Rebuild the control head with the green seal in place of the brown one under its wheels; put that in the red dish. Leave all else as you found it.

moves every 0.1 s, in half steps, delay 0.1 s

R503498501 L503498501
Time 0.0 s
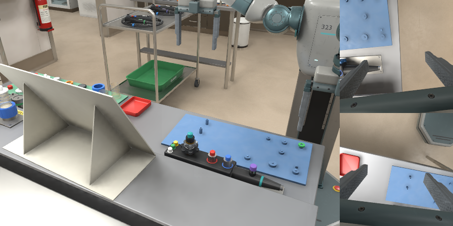C531 R520600533500600500592500460128e520543617 L598620416500600500592500460128e682565423

B500498500
B500493500
B499486499
B499478498
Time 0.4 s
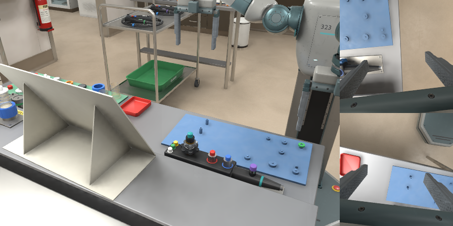C531 R519600533500600500592500460128e519543618 L597620417500600500592500460128e681565423

B498471498
B498465498
B498459498
B497454497
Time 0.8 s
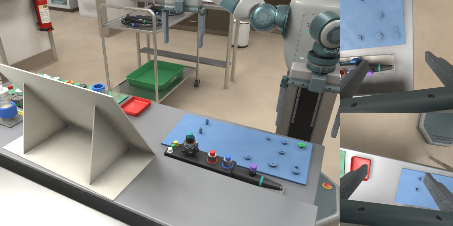C531 R506600541500600500592500460128e508543624 L583620424500600500591500460128e669565429

B497449497
B497445496
B497441496
B496438496
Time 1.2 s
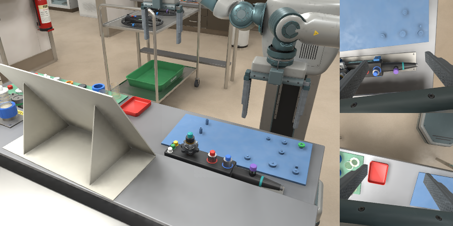C531 R482600555500600500591500459128e483543639 L558620437500600500591500459128e642565442

B496436496
B496436496
B496435496
B496435496
